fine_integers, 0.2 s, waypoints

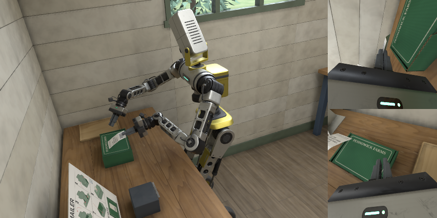R 591 -90 142, 61 42 -67, 61 -79 5, 6. L 530 100 165, 98 3 -21, -21 0 -98, 0. Base. Camera 556 1304 892, -19 -87 -45, -96 27 -10
59117,-8982,14212,-25377,-8939,-11503,641,53016,9997,16508,-13808,13389,-10769,15,0,0,0

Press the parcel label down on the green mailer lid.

60273,-7837,14124,-25363,-9961,-10072,41,54343,5156,16099,-13758,13464,-10836,0,-15,0,0
